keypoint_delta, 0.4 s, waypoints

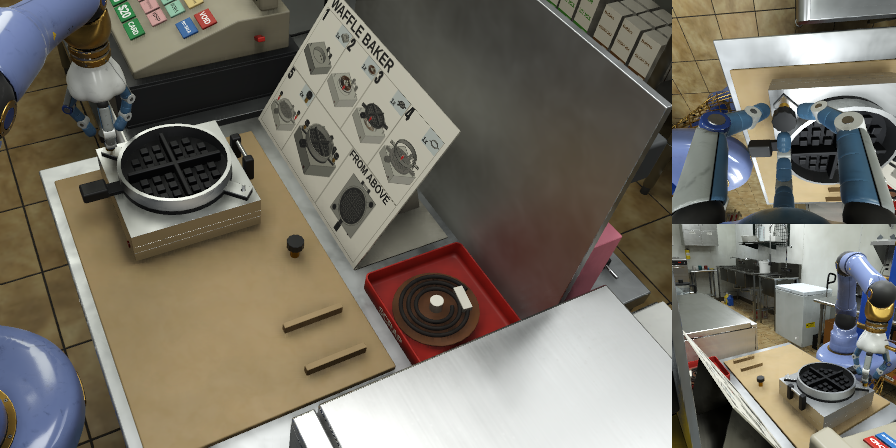R -319 808 901, 0 100 0, 99 0 -12, 36, tips 0 -27 146, 23 12 146, -22 13 146. Base. Camera 938, 6 74 67, 100 -8 0

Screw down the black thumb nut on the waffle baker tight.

R500500500515500448486500551t500500500i501501500m500500500 B500499500
